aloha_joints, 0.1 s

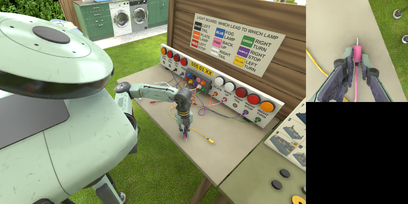R joints -67 85 76 134 -100 -93 47, 567 -43 854, 0 -21 -98, -91 41 -9, 13. Torso joints 613. Base. Camera 136 -345 1559, 43 60 -68, 81 -59 -1
[-1.165, 1.479, 1.329, 2.339, -1.753, -1.614, 0.816, 0.11, 0.613, 0.000, 0.000, 0.000]

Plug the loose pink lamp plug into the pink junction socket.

[-1.160, 1.533, 1.231, 2.280, -1.834, -1.657, 0.743, 0.00, 0.613, 0.000, 0.000, 0.000]
